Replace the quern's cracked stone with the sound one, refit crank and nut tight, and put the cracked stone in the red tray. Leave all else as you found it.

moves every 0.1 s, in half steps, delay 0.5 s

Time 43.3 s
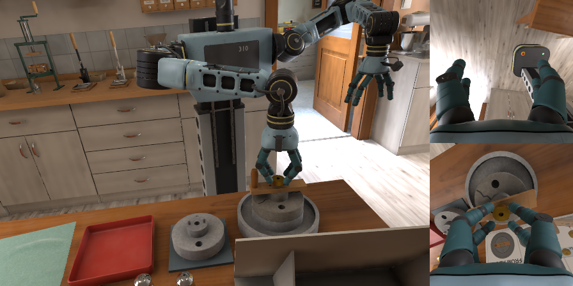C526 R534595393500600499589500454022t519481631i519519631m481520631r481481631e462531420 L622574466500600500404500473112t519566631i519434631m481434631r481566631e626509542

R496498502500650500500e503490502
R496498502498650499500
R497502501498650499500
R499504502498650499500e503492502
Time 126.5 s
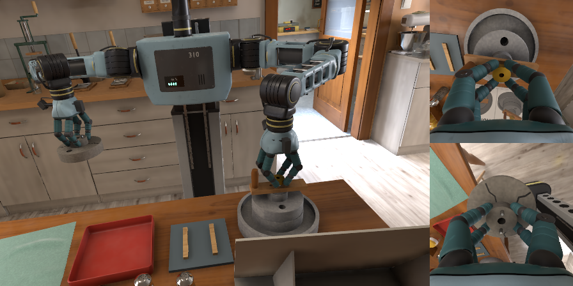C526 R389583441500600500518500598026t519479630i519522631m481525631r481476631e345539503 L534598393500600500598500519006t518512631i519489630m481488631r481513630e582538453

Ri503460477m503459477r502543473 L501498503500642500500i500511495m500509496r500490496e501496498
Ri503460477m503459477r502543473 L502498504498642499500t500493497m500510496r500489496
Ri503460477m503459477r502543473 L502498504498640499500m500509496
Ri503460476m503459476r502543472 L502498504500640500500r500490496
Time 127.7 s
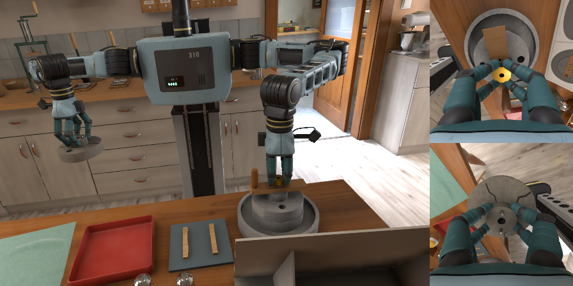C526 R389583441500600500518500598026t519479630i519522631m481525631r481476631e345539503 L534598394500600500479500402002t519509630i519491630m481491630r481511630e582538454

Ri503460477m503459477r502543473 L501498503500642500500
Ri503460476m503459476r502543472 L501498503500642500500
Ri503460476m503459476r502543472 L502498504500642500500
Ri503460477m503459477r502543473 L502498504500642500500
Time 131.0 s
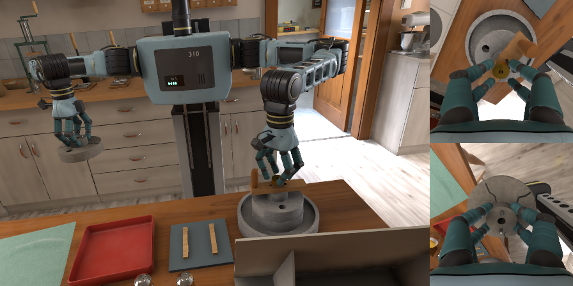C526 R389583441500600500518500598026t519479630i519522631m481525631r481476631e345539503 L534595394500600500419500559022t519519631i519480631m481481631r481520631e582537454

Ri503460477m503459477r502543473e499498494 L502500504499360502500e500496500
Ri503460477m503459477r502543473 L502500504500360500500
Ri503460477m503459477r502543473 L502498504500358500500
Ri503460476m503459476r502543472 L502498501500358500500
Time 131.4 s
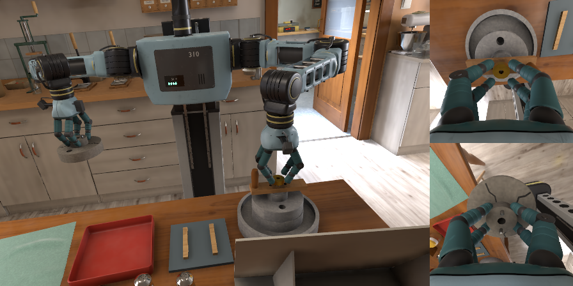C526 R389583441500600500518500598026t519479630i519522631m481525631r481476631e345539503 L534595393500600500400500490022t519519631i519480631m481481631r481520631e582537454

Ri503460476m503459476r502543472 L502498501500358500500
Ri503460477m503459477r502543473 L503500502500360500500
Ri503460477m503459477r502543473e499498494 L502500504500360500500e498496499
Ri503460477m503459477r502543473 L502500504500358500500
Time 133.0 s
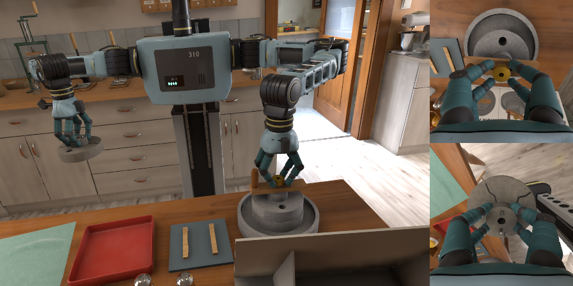C526 R389583441500600500518500598026t519479630i519522631m481525631r481476631e345538503 L534598394500600500599500516022t519519631i519480631m481481631r481520631e582537454

Ri503460476m503459477r502543472
Ri503460476m503459477r502543472 Lt500495500i500505500m500505500
Ri503460476m503459477r502543472 Lt500495500i500505500m500505500r500495500
Ri503460476m503459477r502543472 Lt500495500i500505500m500505500r500495500
Ri503460476m503459477r502543472 Lt500495500i500505500m500500499r500498500
Ri503460476m503459477r502543472 Lt500498499i500502499m500503499r500498499
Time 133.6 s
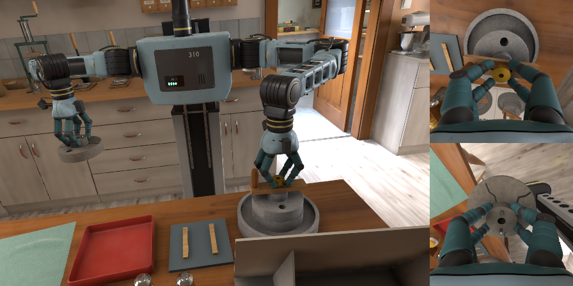C526 R389583441500600500518500598026t519479630i519522631m481525631r481476631e345538503 L534598394500600500598500519021t519518631i519481631m481482631r481519631e582537454

Ri503460476m503459477r502543472 Lt500496498i500506497m500509497r500492497
Ri503460476m503459477r502543472 Lt500494497i500509496m500512496r500490496
Ri503460476m503459477r502543472
Ri503460476m503459477r502543472 L502498501500524500500i500507497m500510496
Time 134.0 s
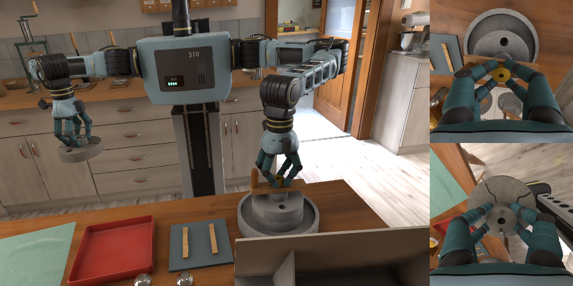C526 R389583441500600500518500598026t519479630i519522631m481525631r481476631e345538503 L534598394500600500598500519007t519511632i519488631m481486632r481514632e582537454

Ri503460476m503459477r502543472 L502498501500568500500m500509496
Ri503460476m503459477r502543472 L502498501500610500500
Ri503460476m503459477r502543472 L502498504500632500500i500508497m500509497r500491497
Ri503460476m503459477r502543472 L502498504500640500500t499494497i500509496m500509496r500490496
Ri503460476m503459477r502543472 L502498504500640500500i500511495m500511496r500489495e499496497
Ri503460476m503459477r502543472 L502498504500642500500t499494497
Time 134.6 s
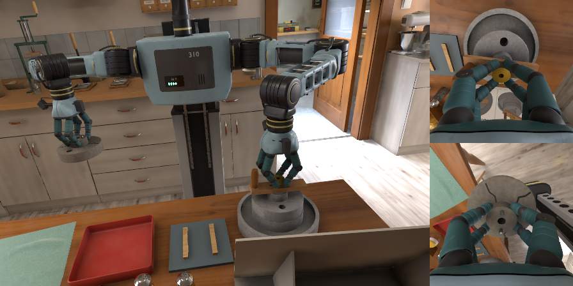C526 R389583441500600500518500598026t519479630i519522631m481525631r481476631e345538503 L534598394500600500599500512003t519509631i519490630m481488631r481513631e582537454

Ri503460476m503459477r502543472 L501498503500642500500
Ri503460476m503459477r502543472 L501498503500642500500
Ri503460476m503459477r502543472 L501498503500640500500
Ri503460476m503459477r502543472 L501498503500640500500
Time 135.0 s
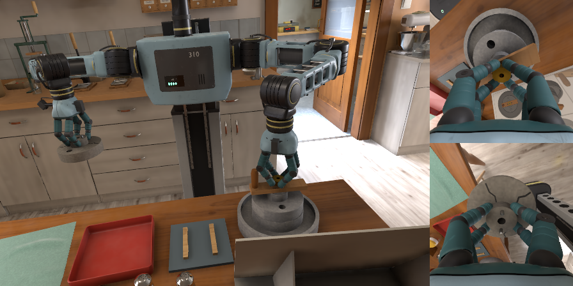C526 R389583441500600500518500598026t519479630i519522631m481525631r481476631e345538503 L534598394500600500586500449002t519509630i519490630m481490630r481512631e582538454

Ri503460476m503459477r502543472 L501498503498642499500e501496498
Ri503460476m503459477r502543472 L501498503497642501500
Ri503460476m503459477r502543472 L501498503499642502500
Ri503460476m503459477r502543472 L501498503500642500500
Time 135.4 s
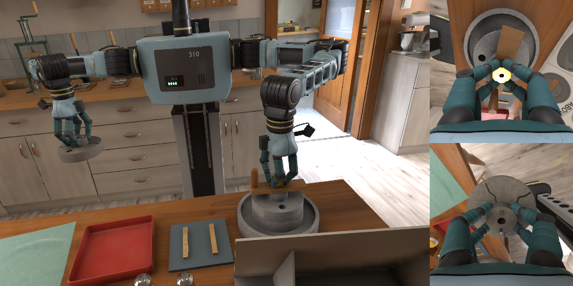C526 R389583441500600500518500598026t519479630i519522631m481525631r481476631e345538504 L534598394500600500510500400002t519508630i519491630m481490630r481511630e582538454

Ri503460476m503459477r502543472 L501498503500642500500
Ri503460476m503459477r502543472 L501498503498642499500
Ri503460476m503460477r502543472 L501498503500640500500
Ri503460476m503460477r502543472 L501498503500640500500e501496498
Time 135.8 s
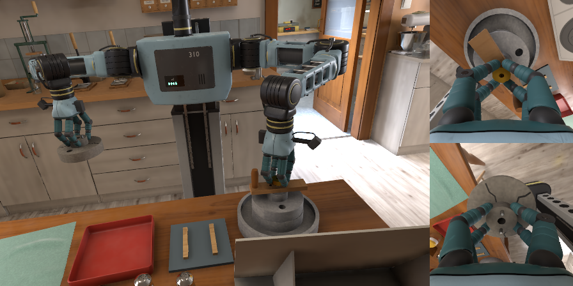C526 R389583441500600500518500598026t519479630i519522631m481525631r481476631e345538503 L534598393500600500441500419002t519508630i519491630m481490630r481511630e582537454

Ri503460476m503459477r502543472 L500498504499640502500
Ri503460476m503459477r503543472 L501498506499642502500
Ri503460476m503459477r503543472 L502498504500642500500
Ri503460476m503460477r503543472 L502498504500642500500
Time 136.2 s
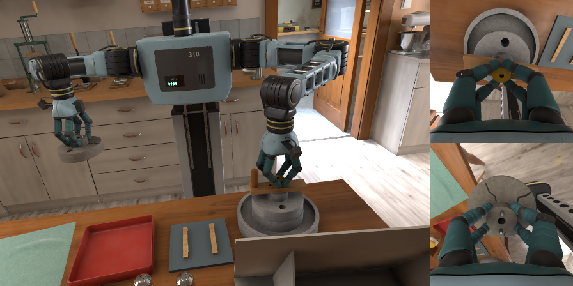C526 R389583441500600500518500598026t519479630i519522631m481525631r481476631e345538503 L534598393500600500400500500002t519508630i519491630m481490631r481511630e581538453

Ri503460476m503460477r503543472 L502498504500642500500
Ri503460476m503459477r503543472 L502498504500642500500e499496497
Ri503460476m503459477r503543472 L502498504500642500500
Ri503460476m503460477r503543472 L502498504500616500500
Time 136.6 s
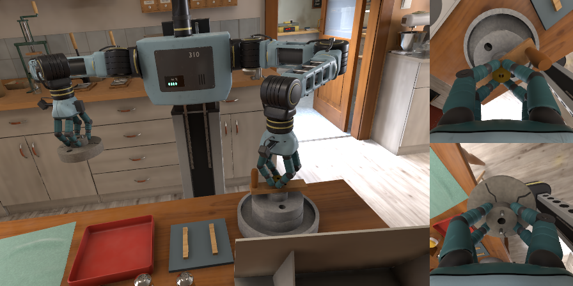C526 R389583441500600500518500598026t519479630i519522631m481525631r481476631e345539503 L534598393500600500425500567002t519508630i519491630m481490631r481511630e582538454

Ri503460476m503460477r503543472 L502498504500572500500
Ri503460476m503460477r503543472
Ri503460476m503459477r503543472 Lt499496498i501509496m501508496r501492497
Ri503460476m503459477r503543472 Lt499497499i501507497m501506497r501494498
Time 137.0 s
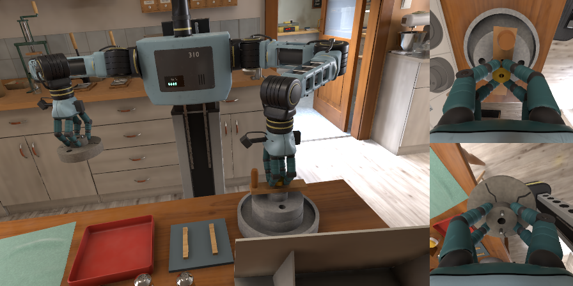C526 R389583441500600500518500598026t519479630i519522631m481525631r481476631e345539504 L534598393500600500510500599002t519508630i519491630m481490631r481511630e582538454

Ri503460476m503460477r503543472
Ri503460476m503460477r503543472 Lt499498499i500505498m500505498r500495498
Ri503460476m503460477r503543472 L502496504t500499499i500502499m500502499r500498499
Ri503460476m503460477r503543472 L502494504t500501500i500499500m500499500r500501500
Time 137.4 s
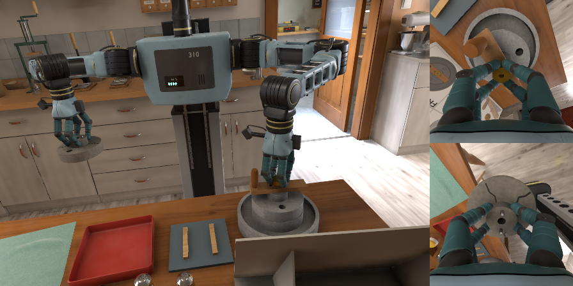C526 R389583441500600500518500598026t519479630i519522631m481525631r481476631e345539504 L534598393500600500550500587002t519508630i519491630m481490631r481511630e582538454

Ri503460476m503460477r503543472 L502490504t500503500i500497500m500497500r500503500
Ri503460476m503460477r503543472 L502488504499492502500t500505500i500496500m500495500r500505500
Ri503460476m503460477r503543472 L502486504499454502500t499508500i500493500m500493500r500508500
Ri503460476m503460477r503543472 L502490504500410500500t499508501i500492500m500493500r500507500
Ri503460476m503460477r503543472 L502492501500376500500t499505501i500494501m500496500r500503500
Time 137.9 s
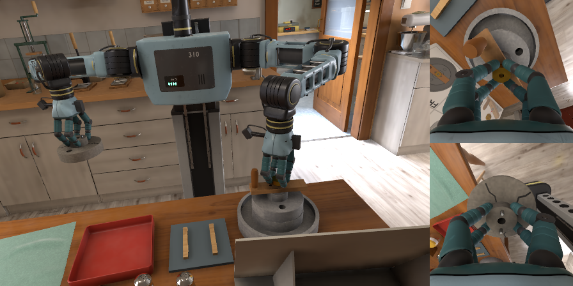C526 R389583441500600500518500598026t519479630i519522631m481525631r481476631e345539504 L534598393500600500550500587004t520509630i519490630m481489631r481512630e582538454

Ri503460476m503460477r503543472e499498494 L502494501500362500500i500498500m500499500e498494496
Ri503460476m503460477r503543472 L502496501499360502500
Ri503460476m503460477r503543472 L502496504499358502500i500501500
Ri503460476m503460477r503543472 L502498504499358502500
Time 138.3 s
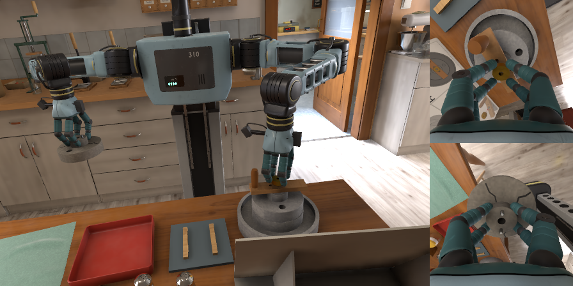C526 R389583441500600500518500598026t519479630i519522631m481525631r481476631e345539503 L534596394500600500537500593016t519516630i519484630m481483631r481518631e582537454

Ri503460476m503460477r503543472 L502498504500358500500
Ri503460476m503460477r503543472 L501500503500360500500e497498498
Ri503460476m503460477r503543472 L501500503500360500500
Ri503460476m503460477r503543472 L501498503499360502500
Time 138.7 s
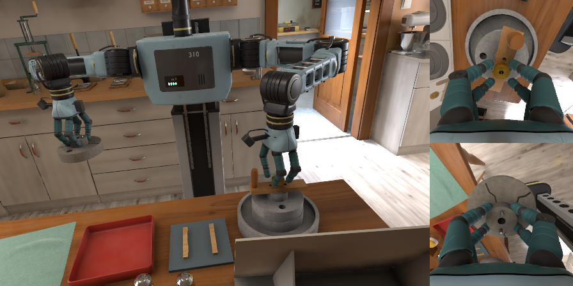C526 R389583441500600500518500598026t519479630i519522631m481525631r481476631e345538503 L534596393500600500460500592023t518519631i519480631m481480631r481520631e582537454

Ri503460476m503460477r503543472 L502498504499358502500
Ri503460476m503460477r503543472 L503498502500358500500
Ri503460476m503460477r503543472e500500496 L503500502500358500500e497496498
Ri503460476m503460477r503543472 L503500502500360500500
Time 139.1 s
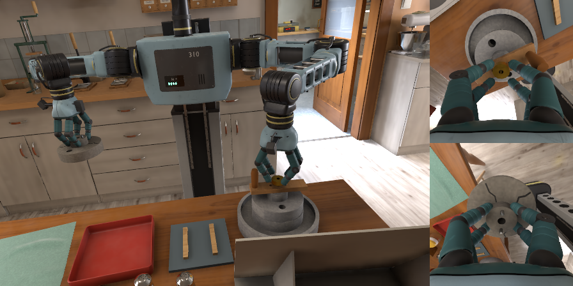C526 R389583441500600500518500598026t519479630i519522631m481525631r481476631e345538503 L534596394500600500402500521022t518519631i519481631m481481631r481520631e582537454

Ri503460476m503460477r503543472 L501498503500360500500
Ri503460476m503460477r503543472 L502498504500360500500
Ri503460476m503460477r503543472 L502498504500358500500
Ri503460476m503460477r503543472 L503500502500358500500e497498498
